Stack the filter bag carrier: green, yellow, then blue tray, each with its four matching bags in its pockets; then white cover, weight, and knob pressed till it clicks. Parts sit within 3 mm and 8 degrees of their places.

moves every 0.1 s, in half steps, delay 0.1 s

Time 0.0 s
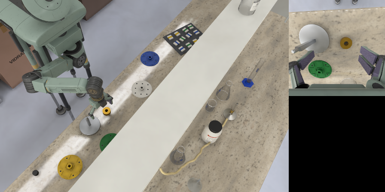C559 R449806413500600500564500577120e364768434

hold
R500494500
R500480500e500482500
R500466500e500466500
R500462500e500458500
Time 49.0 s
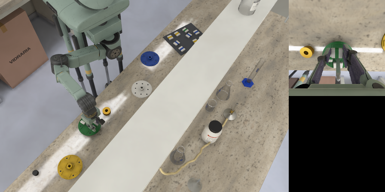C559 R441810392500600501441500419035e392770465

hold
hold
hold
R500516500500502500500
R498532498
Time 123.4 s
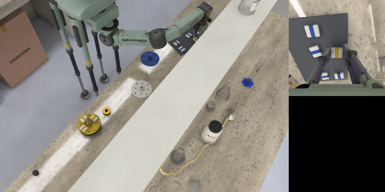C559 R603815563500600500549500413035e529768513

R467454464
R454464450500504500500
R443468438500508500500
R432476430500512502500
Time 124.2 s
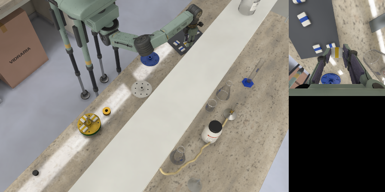C559 R580803539501600500538500407035e508759491

R421500417500518502500
R419500416500520502500
R418502414500522502500
R418502414500520502500
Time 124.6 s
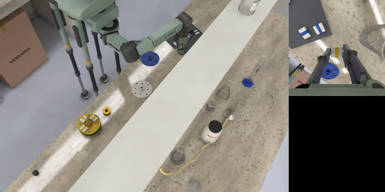C559 R564803522501600500525500403035e489758479

R421500415500518502500
R418500414500520502500
R421500417500520502500
R421500417498520502500
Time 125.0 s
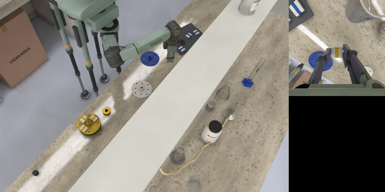C559 R547803505501600501511501401035e468760471

R421500415498518502500
R421500415500518500500
R421502417500520500500
R419500416500520502500
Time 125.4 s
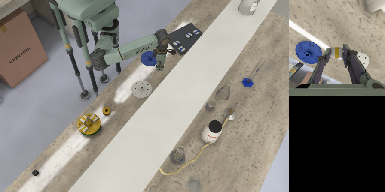C559 R531803487501600500498500400035e448763468

R421500417500518502500e420524505
R421500415498518502500
R423502417498520500500
R423500417498520500500
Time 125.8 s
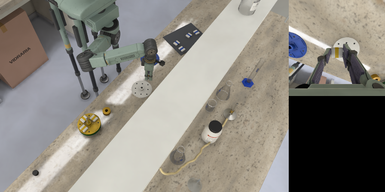C559 R515803470500600500484500401035e430767469

R421500417500520500500e433488531
R419500416500520502500e435482535
R421498417500518502500e448492528
R421500417498518500500
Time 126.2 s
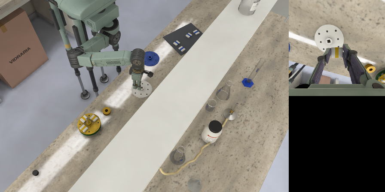C559 R499803453500600501470501405035e416767474

R418502414498520500500
R418500414498520500500
R423500417500520502500
R423500417500518502500
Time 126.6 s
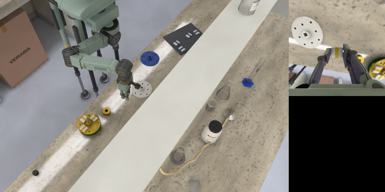C559 R482803436501600500458501409035e408769478

R421500417498518500500
R419500416498518500500
R421502415498518500500
R425502417498516500500
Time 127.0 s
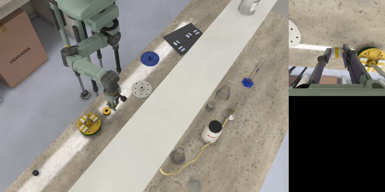C559 R465803419501600501446501416035e405770479

R423502417498514502500
R423504419498510502500
R425506419498508500500
R438508432498504500500
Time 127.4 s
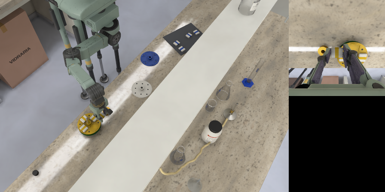C559 R449804402500600501438501421035e408771477

R451510446
R473510466
R488510482
R497506493
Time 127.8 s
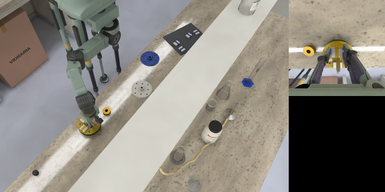C559 R440806392501600501437501422035e413772474

R501504496
R502502498
hold
hold
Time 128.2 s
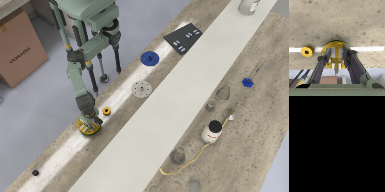C559 R440806392500600500438500422035e414773473

R500516500
R502530500500502500500
R502534500
R500526500
R498518500
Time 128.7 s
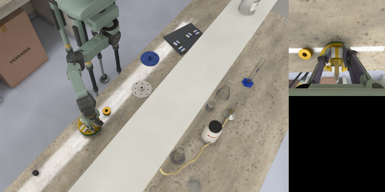C559 R440811391500600500437500422035e412775473

R498512500500500500513
hold
hold
hold
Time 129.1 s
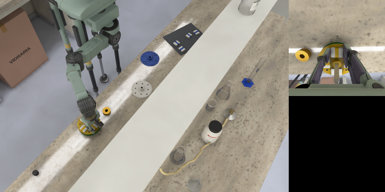C559 R440814392500600500437500422039e411776474

hold
hold
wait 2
R502488502
R505476505
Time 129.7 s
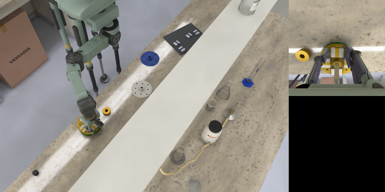C559 R440814392500600500437500422048e411776474

R518468519
R532472539500500500497
R547476564
R557478585
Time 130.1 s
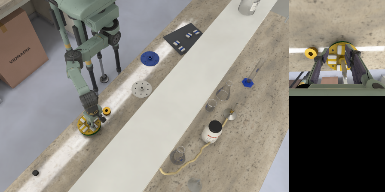C559 R445808397500600500437500422046e410774475

R559484593500498500500e460472538
R559492597e465466539
R560498600e470478532
R560500600e474488525
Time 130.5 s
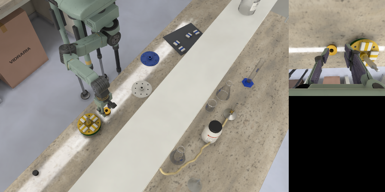C559 R457805416499600499438499422045e402768482

R558500599502498498500
R558500601
R558500601
R560500599504498499500
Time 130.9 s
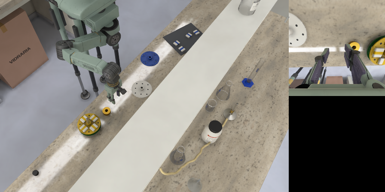C559 R469805437500600499438499421045e397766487

R560500600e506500497
R560500600502498500500e511500492
R558500601e513490493
R558498599502498500500e519484492
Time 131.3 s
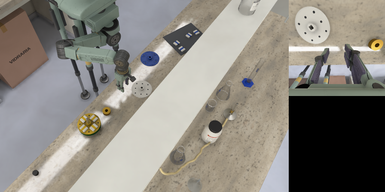C559 R480805457499600499439499421045e398764488

R560500600e527490483
R560500599502498498500e537506469
R560500602502498498500e545508461
R558500599e551492470
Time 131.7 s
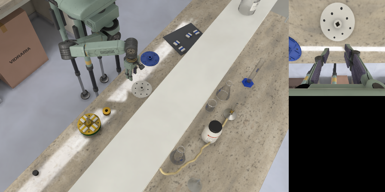C559 R492805477500600499440499420045e403762485

R560500599502498500500e565490465
R560500600e576492461
R558502599502498500500e581486466
R558504599502498500500e593490466
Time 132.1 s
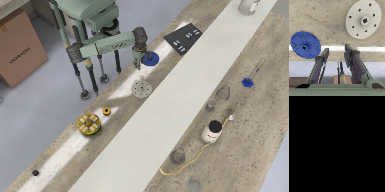C559 R504805498499600499441499419045e416760477

R560508600e609504461
R559512595502498498500e614510466
R548516578e606520469
R534516559e580516481
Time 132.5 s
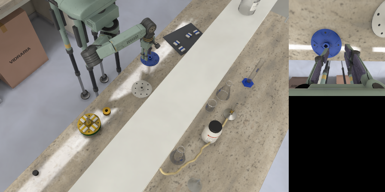C559 R516807517500600499442499418045e437759471

R521516537e549512489
R511514516
R505508505
R500506502
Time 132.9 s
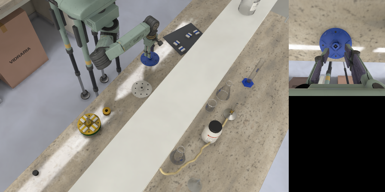C559 R519810524500600499442500418045e449761468

R500502500
hold
hold
hold
R502522502
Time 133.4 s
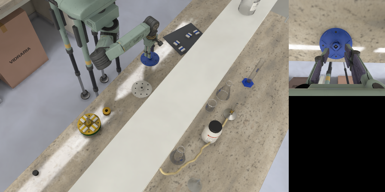C559 R519811524500600500442500418045e449761468

R503542504
R503550504
R501542504500498500477
R500530502
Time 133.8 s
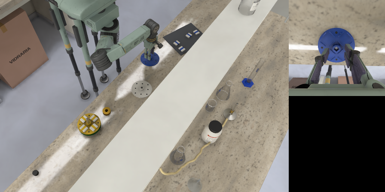C559 R520817524500600500442500418045e450763467

R500518500
R500508498
R500502500
hold
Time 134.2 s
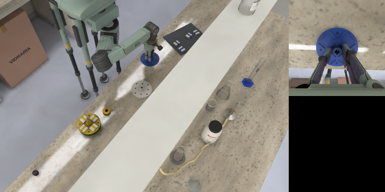C559 R520822525500600500443500418028e451765467

hold
R500486500500500500495
R500466500
R500434500
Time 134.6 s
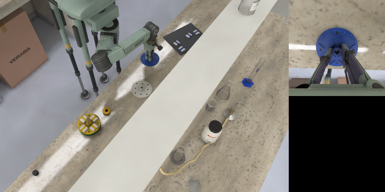C559 R520821525500600500443500418026e450764467

R500408500500498502500
R499398496500494502500
R497404493500490500500e502480510
R490416480500488500500
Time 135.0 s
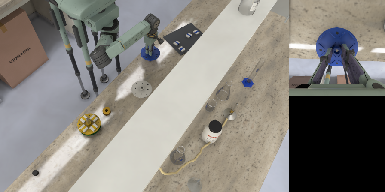C559 R520804524500600500444500417026e450759470

R483432465500488500500
R476454448500488502500
R468472431500486502500
R459486414500484500500e430528497
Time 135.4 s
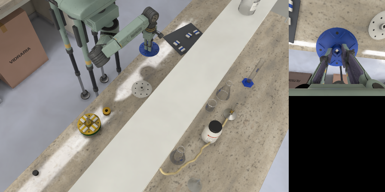C559 R517790518500600500451500413026e446759470

R451496402500482500500e406516510
R447498396498482500500e397500526
R449500396498480500500e401490535
R449500394498480500500e413492537
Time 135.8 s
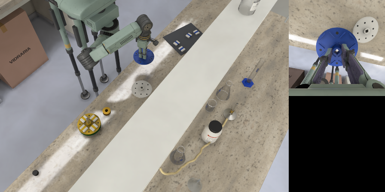C559 R507788499500600501463501407026e429763471

R447500394498480500500e427494534
R447500392498480500500e439494534
R449500392498480500500e452498527
R449500394498480500500e464496523
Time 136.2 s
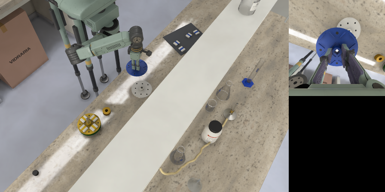C559 R497788477500600501476501403026e413762478

R448500390498480500500e473498517
R449500392498480500500e481502510
R449500394498482500500e491500506
R449500392498480500500e497496505
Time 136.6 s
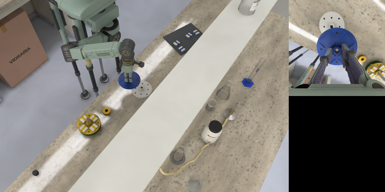C559 R486788455500600501490501401026e407763481

R448500390498480500500e506502497
R449500392498480500500
R451502393498482500500e518498488
R451500393498482500500e525484491
